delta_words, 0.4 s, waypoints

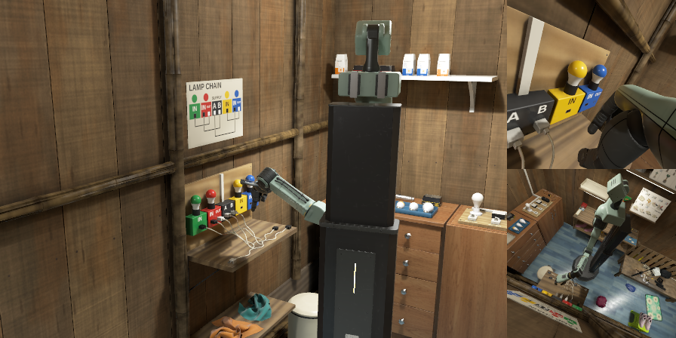R 0 684 2227, -22 93 28, 11 -26 96, 14, tips 19 33 149, 20 80 150, 8 52 90, -13 48 80. Base. Camera 843, 0 22 97, 100 0 0

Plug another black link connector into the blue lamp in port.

R right 50 down 8 away 34 tipaway 5 ccw 17 tipright 18 close 1t500500500i500500500m500500500r500500499
